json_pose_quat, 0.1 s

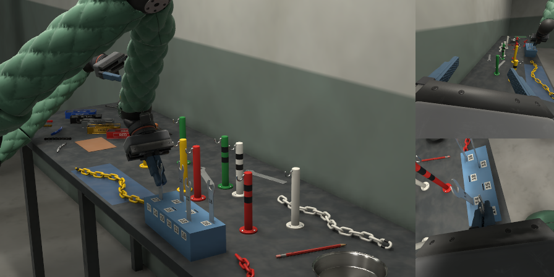R 447 -474 118, -24 -63 -74, -93 36 0, 2. L 897 91 254, 3 -100 -7, -96 -1 -29, 110. Camera -684 -1595 698, 73 62 -29, 64 -76 -2
{"right": {"position": [0.447, -0.474, 0.118], "rotation": [0.298, 0.525, -0.770, 0.205], "gripper": 0.002}, "left": {"position": [0.897, 0.091, 0.254], "rotation": [0.397, 0.446, -0.581, 0.553], "gripper": 0.110}}

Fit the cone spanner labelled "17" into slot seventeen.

{"right": {"position": [0.447, -0.474, 0.116], "rotation": [0.297, 0.526, -0.770, 0.204], "gripper": 0.026}, "left": {"rotation": [0.397, 0.445, -0.581, 0.554]}}
